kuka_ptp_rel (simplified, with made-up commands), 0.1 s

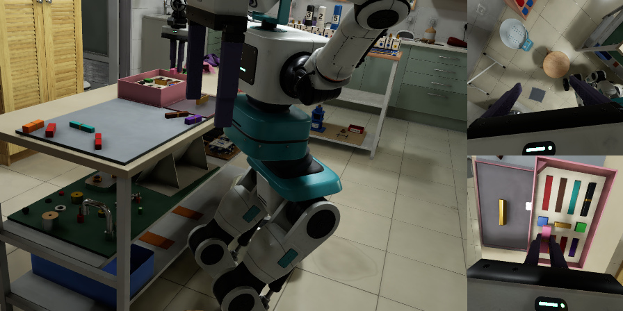R joints 80 126 -72 94 -83 100 -75, 128 -670 131, 0 1 -100, 70 -72 0, 21. L joints -13 131 22 75 129 -103 2, 405 472 324, 0 0 -100, 0 -100 0, 128. Torso joints 257. Base. Camera 629 1069 508, -39 -84 -38, -92 38 10

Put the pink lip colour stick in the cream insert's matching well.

R: PTP_REL {A1 0.26, A2 0.86, A3 -1.32, A4 -0.81, A5 -0.22, A6 -0.91, A7 -1.82}
R: GRIP(16.7)
L: PTP_REL {A1 -0.05, A2 0.02, A3 0.01, A4 -0.03, A5 0.01, A6 0.01, A7 -0.01}
